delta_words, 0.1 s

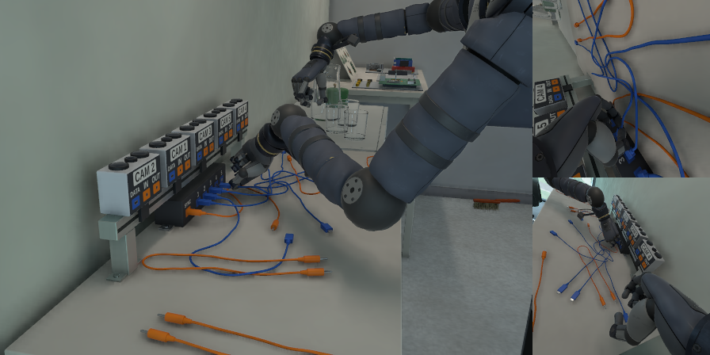R 133 261 1428, 11 98 -14, -75 -1 -66, 16, tips 17 25 106, 17 69 108, 6 44 74, -10 40 66, -21 39 60. L -75 378 1087, -76 64 -7, -15 -28 -95, 0, tips 18 -37 106, 19 -55 108, 7 -45 63, -10 -43 56, -22 -42 51. Base. Camera 397, 0 31 95, 100 -1 0

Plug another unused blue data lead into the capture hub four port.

R close 1t500501500i500501500m500500500r500500500l500500500 L left 8 up 1 away 1 tipaway 0t501495498i501505498m500500501r500500500l501500501 B500500500
